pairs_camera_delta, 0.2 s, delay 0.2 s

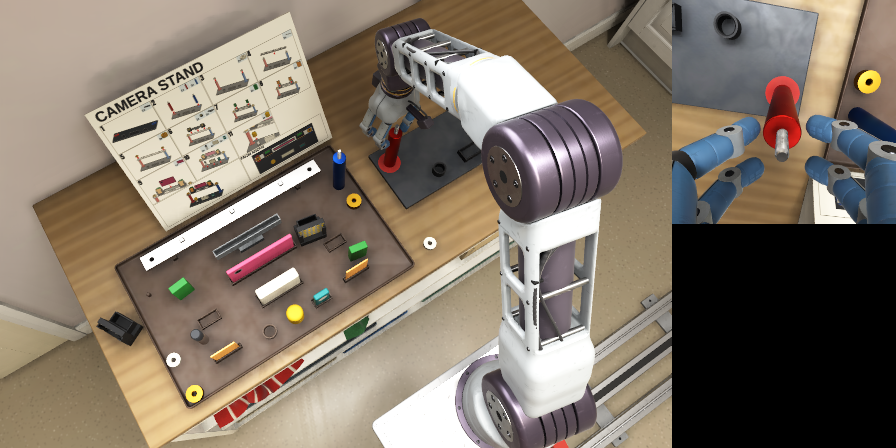R 105 -192 1090, -1 34 94, -73 63 -24, 34, tips 18 -25 147, 18 25 147, -18 25 147, -18 -25 147. Camera 1097, 0 -34 -94

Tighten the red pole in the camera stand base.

position x=-6 y=+13 z=-3 rotation rx=+0.4 ry=-16.3 rz=-44.7 grip=-1 thumb thumb_x=+0 thumb_y=+0 thumb_z=+0 index index_x=+0 index_y=+0 index_z=+0 middle middle_x=+0 middle_y=+0 middle_z=+0 ring ring_x=+0 ring_y=+0 ring_z=+0
